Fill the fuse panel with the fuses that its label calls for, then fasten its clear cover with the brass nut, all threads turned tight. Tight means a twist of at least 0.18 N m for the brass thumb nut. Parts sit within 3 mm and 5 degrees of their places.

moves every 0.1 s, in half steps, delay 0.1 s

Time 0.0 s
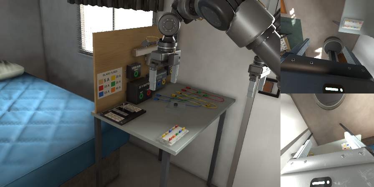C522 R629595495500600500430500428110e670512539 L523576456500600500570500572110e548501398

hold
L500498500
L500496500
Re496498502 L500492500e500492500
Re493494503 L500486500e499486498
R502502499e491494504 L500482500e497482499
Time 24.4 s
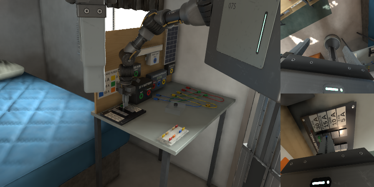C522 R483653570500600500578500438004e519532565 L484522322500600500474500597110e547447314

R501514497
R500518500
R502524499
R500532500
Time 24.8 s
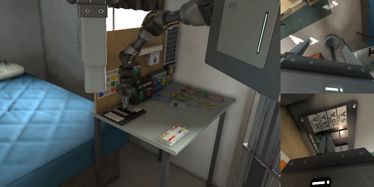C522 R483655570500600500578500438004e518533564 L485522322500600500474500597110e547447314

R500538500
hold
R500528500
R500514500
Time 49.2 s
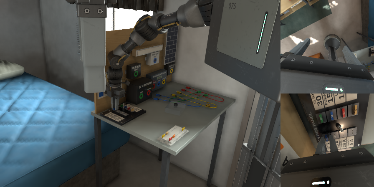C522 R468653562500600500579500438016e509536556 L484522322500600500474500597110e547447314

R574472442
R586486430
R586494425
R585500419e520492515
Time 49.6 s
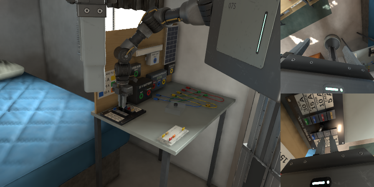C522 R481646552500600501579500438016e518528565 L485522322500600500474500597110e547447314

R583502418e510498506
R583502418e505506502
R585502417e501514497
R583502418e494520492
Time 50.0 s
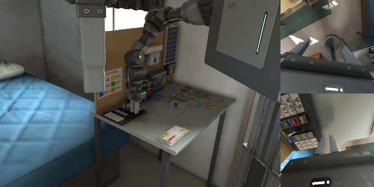C522 R499646535500600501579500438016e521528567 L484522322500600500474500597110e547447314

R583502418e486526485
R583504418
R579502420
R583502418
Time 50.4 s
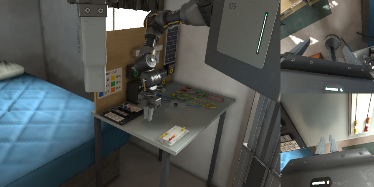C522 R517646518500600500578500438016e519533564 L484522322500600500474500597110e547447314

R582504421
R582510421
R574518427e470576432
R550536447e484564443
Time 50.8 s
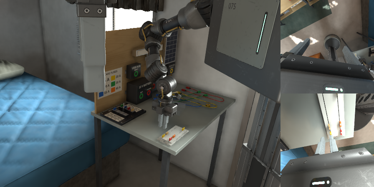C522 R534647501500600500578500438016e514546555 L484522322500600500474500597110e547447314

R527550474e502546468
R510546493
R503532501
R498516501
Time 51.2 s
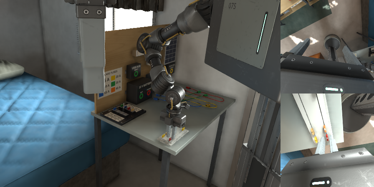C522 R542656493500600501578500438016e512557547 L484523322500600500474500597110e547447314

hold
hold
hold
R500500500500500500484
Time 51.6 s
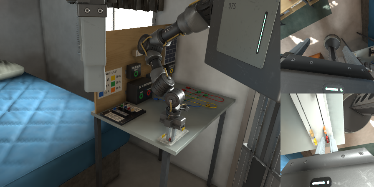C522 R542658493500600500579500438016e513558547 L484522322500600500474500597110e547447314

hold
hold
hold
R500496500
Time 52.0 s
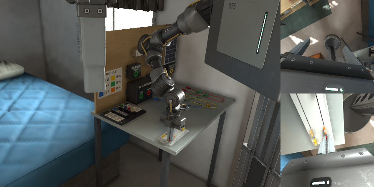C522 R542658493500600500579500438004e513558547 L484522322500600500474500597110e547447314

R500474500
R495450503
R477440522
R455446546
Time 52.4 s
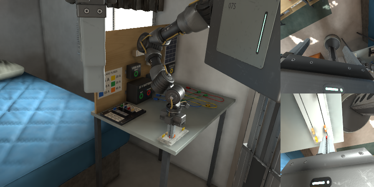C522 R541651494500600500579500438004e512552550 L484522322500600500474500597110e547447314

R435468564
R426488573
R422498577
R423498579
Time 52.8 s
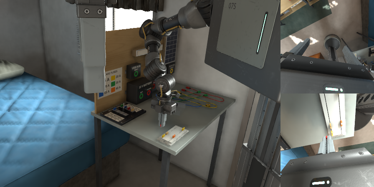C522 R529645506501600500579500438004e515541559 L484522322500600500474500597110e547447314

R422498577
R420498578
R421498576e510466517
R422496577e504474509
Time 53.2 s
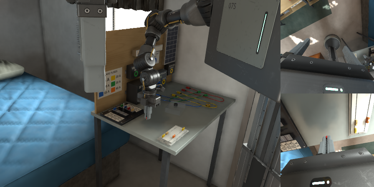C522 R510645524501600500579499438004e522529567 L484522322500600500474500597110e547448314

R422496577e500480504
R422498577
R422500577
R421500576
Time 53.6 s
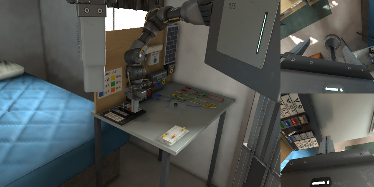C522 R495644538501600500579499438004e521526568 L484522322500600500474500597110e547447314

R422502573
R426508567
R442522550
R464534531
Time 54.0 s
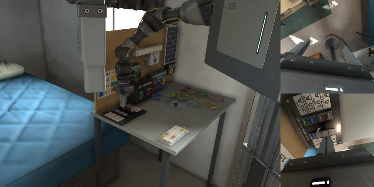C522 R479645554501600500579499438004e517528565 L484522322500600500474500597110e547447314

R485534514
R496528506
R500516500
hold
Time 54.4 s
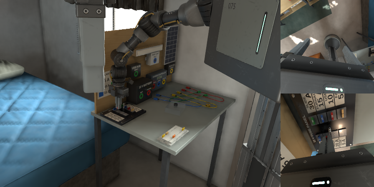C522 R474652558501600500579500438004e513534560 L484522322500600500474500597110e547447314

hold
hold
R500502500500502500500
R500504500
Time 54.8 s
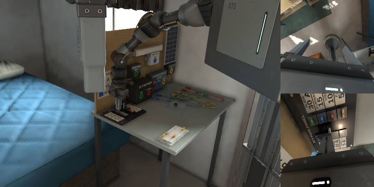C522 R474653558500600500578500438004e513534560 L484522322500600500474500597110e547447314

R500510500
R500514500
R500520500
R502524499
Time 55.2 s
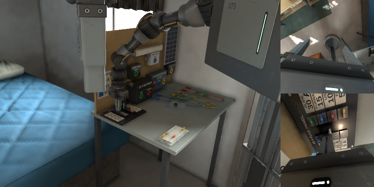C522 R474655558500600500578500437004e512536559 L485522322500600500474500597110e547447314

R502530499
R502536499
R502532499
R502528499
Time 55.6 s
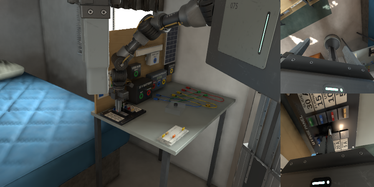C522 R474656558500600501578501437004e512538558 L485522321500600500474500597110e547447314

R502514499
R502498499
R502494499
hold
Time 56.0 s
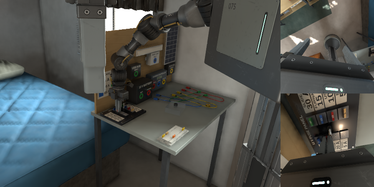C522 R474656558501600500578499438004e512536559 L484522323500600500474500597110e547448314

hold
hold
R502494499500500500512
hold
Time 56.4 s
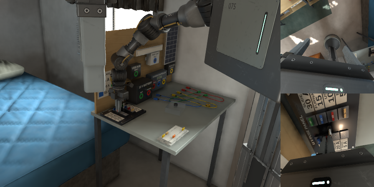C522 R474656558500600500578500438004e512537558 L484522322500600500474500597110e547447314

hold
hold
R500496500
R505472496e502476513
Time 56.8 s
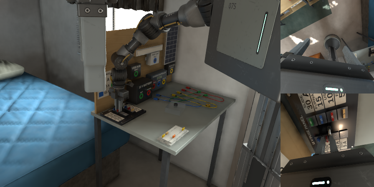C522 R474655558500600500578500438016e513536559 L484522322500600500474500597110e547447314

R514450489
R542454467
R568470443
R581486428
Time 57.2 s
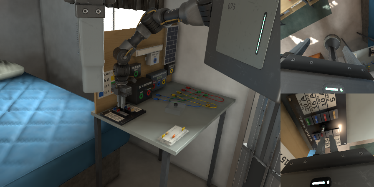C522 R480647553500600500578500438016e516529564 L484522322500600500474500597110e547448314

R581496423
R577502421
R576502419
R576502419
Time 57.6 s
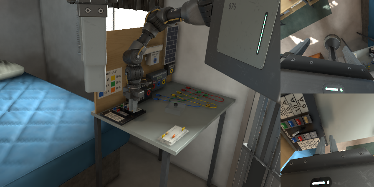C522 R499646535500600501578500438016e522528568 L484522322500600500474500597110e547448314

R577502421e489514490
R579502420
R577502421
R577504421
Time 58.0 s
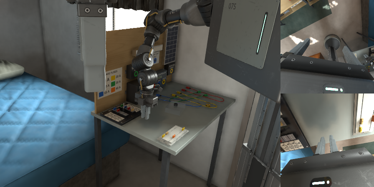C522 R513646520500600500578500438016e520531566 L484522322500600500474500597110e547448314

R577504421
R574512422
R568522430
R548538452
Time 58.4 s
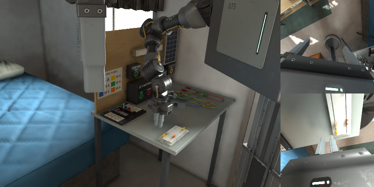C522 R531649502500600500578500437016e514545556 L484522322500600500474500597110e547448314

R523548478e495540471
R506544495
R500530500
R501514502
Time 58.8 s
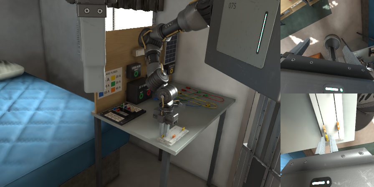C522 R534657499500600500578500438016e514551552 L484522322500600500474500597110e547447314

R500504500
hold
hold
R500500500500500500484
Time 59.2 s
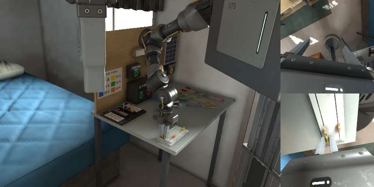C522 R534658499500600500578500438016e514552552 L484522322500600500474500597110e547447314

hold
hold
hold
hold
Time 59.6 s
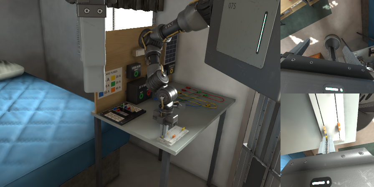C522 R534658499500600500578500438004e514552552 L484522322500600500474500597110e547447314

hold
R500496500
R500476500
R497452504
R481442520
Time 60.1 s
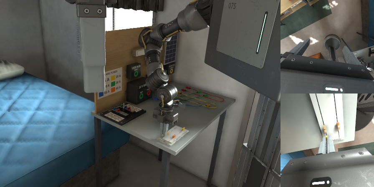C522 R534654499500600500578500438004e514551552 L484522322500600500474500597110e547447314

R459444540
R442466559
R433486572
R426496578
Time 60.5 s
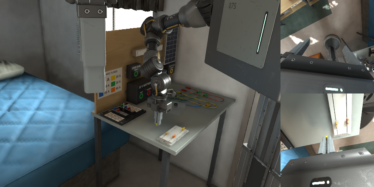C522 R524645509500600500578500438004e516539560 L484522322500600500474500597110e547447314

R427498575
R425498574
R427498575
R427498575e504476509
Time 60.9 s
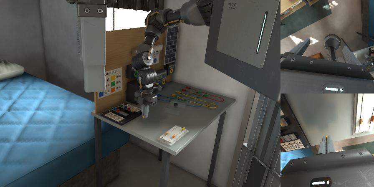C522 R506645527501600500578500438004e522529567 L484522322500600500474500597110e547447314

R428498577e497480504
R425498576
R427500575
R427504570
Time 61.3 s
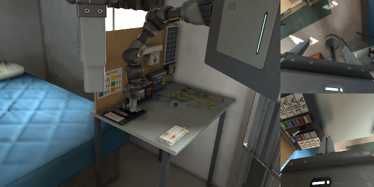C522 R491644543501600500578499438004e521526567 L484522322500600500474500597110e547447314

R431508564
R449522547
R468532526
R487534511
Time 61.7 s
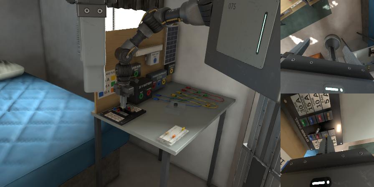C522 R480648553501600500578499438004e518529565 L484522322500600500474500597110e547447314

R497526504
R501514502
hold
hold
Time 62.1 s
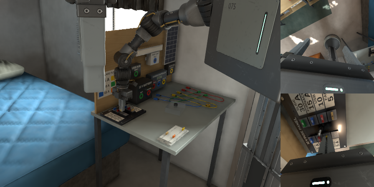C522 R479652554500600500578500438004e515533562 L484522322500600500474500597110e547448314

hold
R500502500
R500506500
R502510499
R502514499
R500518500
